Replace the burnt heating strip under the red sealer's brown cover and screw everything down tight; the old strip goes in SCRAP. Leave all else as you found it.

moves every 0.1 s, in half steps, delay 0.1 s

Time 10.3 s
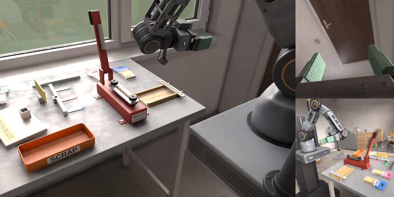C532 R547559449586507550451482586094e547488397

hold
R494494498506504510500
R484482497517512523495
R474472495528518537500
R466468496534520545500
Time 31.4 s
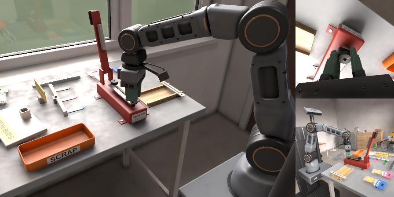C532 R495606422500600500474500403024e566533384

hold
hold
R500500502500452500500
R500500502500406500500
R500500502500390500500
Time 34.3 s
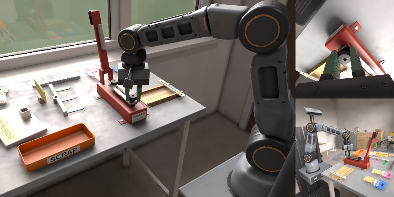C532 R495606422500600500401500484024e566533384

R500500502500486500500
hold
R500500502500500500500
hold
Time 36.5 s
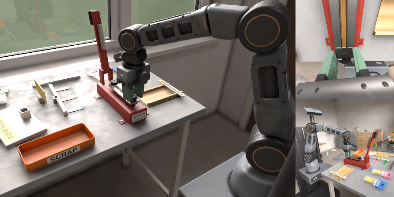C532 R495605422500600500577500564034e566533384

R500500500500610498500
R500500500502608500500
R500500500502610500500
R500500500500610500500
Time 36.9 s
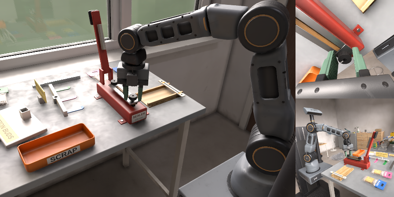C532 R495605422500600501599500486034e566533384

R500500500500610500500
R502500500500610500500
R500500500500610500500
R500500500500610500500
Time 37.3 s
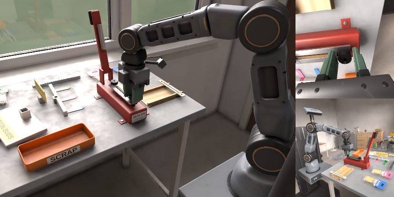C532 R495606422500600500556500417034e566533384

R500500500500606498466
R500500500500590498500
R500500500502572500500
R500498500502542500500
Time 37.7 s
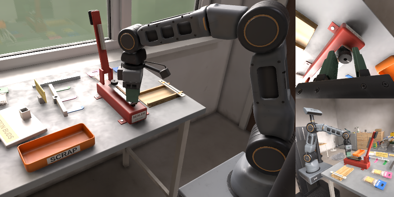C532 R495606422500600500486500401034e565533384

hold
R500500502
hold
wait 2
R500500502500454500500
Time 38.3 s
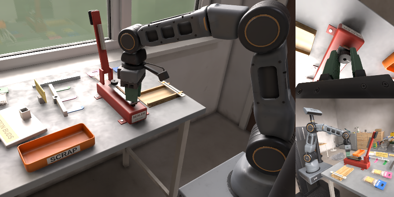C532 R495605422500600500474500403025e566533384

R500500502500408500500
R500500502500390502500
R500500502498388502500
R500500500498388500500
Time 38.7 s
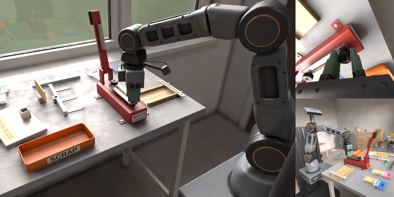C532 R495605422500600501528501404025e566533384

R500500500500390500500
R500500500500390500500
R500500500498390500500
R500500500498390500500
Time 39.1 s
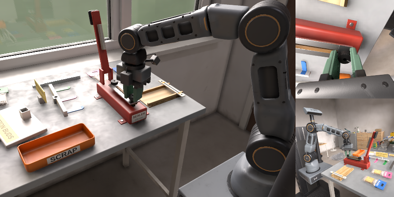C532 R495605422500600501590501456025e566533384

R500500500500390500500
R502500500500390500500
R502500500498390500500
R502500500498390500500
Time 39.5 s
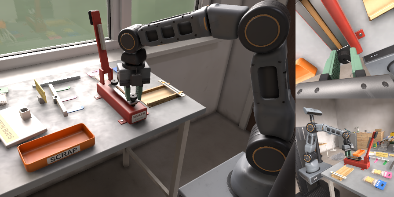C532 R495605422500600501593500537025e566533384

R502500500498390500500
R502500500498390500500
R502500500498390500500
R502500500498390500500
